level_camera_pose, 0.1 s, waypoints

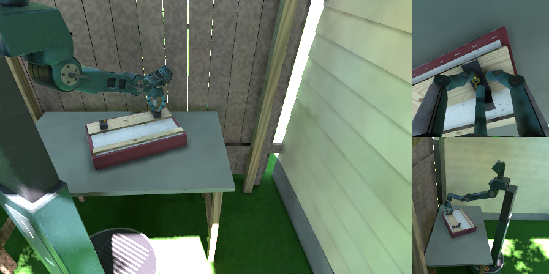R -253 706 1215, 0 100 0, 90 0 -44, 26, tips 0 -22 153, 18 11 152, -18 11 152. Base. Camera 819, 3 59 81, 100 -5 0
R437677554500600500590500456026t500500500i500500500m500500500 B500500500

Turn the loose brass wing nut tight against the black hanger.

R437677553500600500568500427027m500501500
